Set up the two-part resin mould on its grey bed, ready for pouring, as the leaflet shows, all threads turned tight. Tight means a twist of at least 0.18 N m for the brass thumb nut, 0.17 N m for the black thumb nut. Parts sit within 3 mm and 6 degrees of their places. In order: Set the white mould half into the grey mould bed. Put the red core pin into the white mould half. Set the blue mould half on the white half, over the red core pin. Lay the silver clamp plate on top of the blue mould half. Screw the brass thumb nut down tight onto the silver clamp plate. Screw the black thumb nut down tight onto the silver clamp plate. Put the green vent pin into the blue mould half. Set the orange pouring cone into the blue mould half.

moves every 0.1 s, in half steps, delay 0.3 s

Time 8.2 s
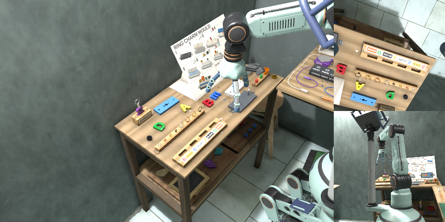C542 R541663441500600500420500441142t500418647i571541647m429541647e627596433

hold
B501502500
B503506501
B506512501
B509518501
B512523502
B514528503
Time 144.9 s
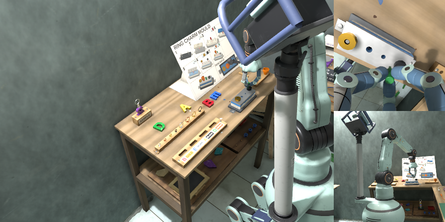C542 R575708510501600501569499573008t500489646i510506646m489506646e588597438

hold
hold
hold
R498504502498500500500
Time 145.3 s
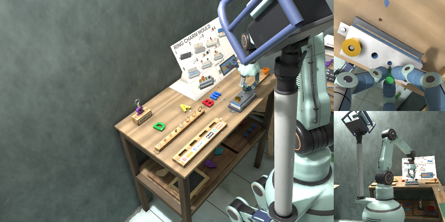C542 R574712509500600500569499572008t500489646i510506646m489506646e588598439

R494508503496500500500
R496506502
R498504502
R500506500
R500508500
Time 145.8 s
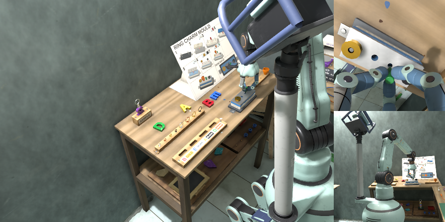C542 R573713509500600499569501572008t500489646i510506646m489506646e587598441

R500510500
R500510500
R500510500
R500510500
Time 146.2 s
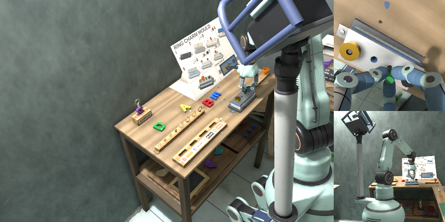C542 R573714509500600499569501572008t500489646i510506646m489506646e587599442

R500510500
R500508500
R500506500i491495496m510492494
R500500500
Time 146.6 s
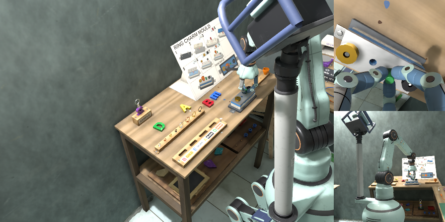C542 R573716509500600499569501572008t500489646i510506646m489506646e587599443

hold
hold
hold
hold
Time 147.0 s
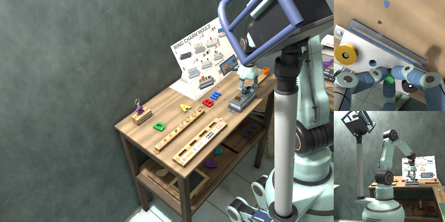C542 R573717509500600499569501572008t500489646i510506646m489506646e586599444

hold
R500500500i492496496m509494495
Rt500503498i497498498m504497498
R500498500t500499500i501500500m499500500
Rt500497500i502501500m498501500
R500494500t500496500i504503500m496502500
R502488502t500485500i513508500m488507500
R507472509t500484500i513508500m487508500
